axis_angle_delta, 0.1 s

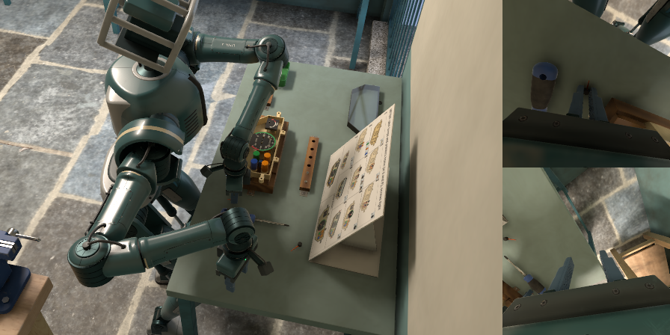R 268 -453 151, 0 0 -100, -47 -88 0, 49. L 249 -96 14, -1 0 -100, 1 100 0, 11. Base. Camera 283 -1110 1256, 1 68 -74, 100 2 3

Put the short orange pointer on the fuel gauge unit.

left position: 0.0 0.0 0.0; gripper: 0.0
base: 0.0 0.0 0.0
